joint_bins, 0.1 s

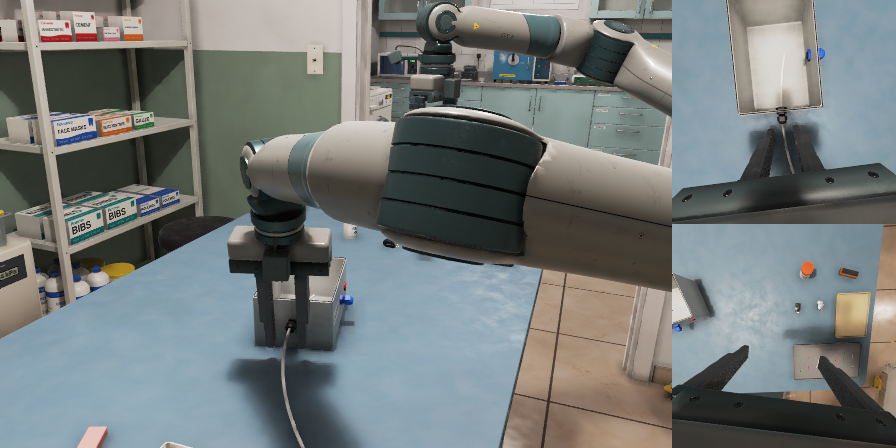R joints 116 22 -103 67 -67 97 -136, 706 -155 215, 0 0 -100, 0 -100 0, 128. L joints 112 46 -118 84 -69 71 -29, 695 329 44, 8 -15 -98, -88 -48 0, 34. Torso joints 535. Camera 227 910 453, 53 -79 -31, -83 -55 1

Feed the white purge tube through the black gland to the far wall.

128 128 128 128 128 128 128 255 130 132 126 131 127 127 130 68 128
